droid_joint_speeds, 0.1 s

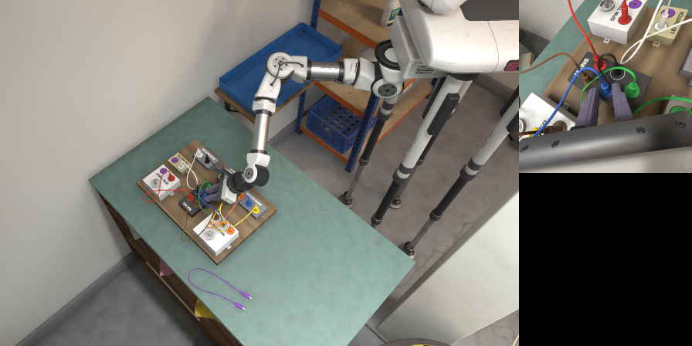R joints 10 96 -115 93 -135 72 108, 850 262 71, 73 -10 -68, -14 -99 -1, 21. Torso joints 690. Base. Camera 741 1018 1385, -5 -54 -84, -100 5 2

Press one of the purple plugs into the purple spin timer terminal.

[0.11, 0.20, 0.30, 0.19, 0.55, 0.12, -0.29, 0.81, 0.000, 0.000, 0.000, 0.00]
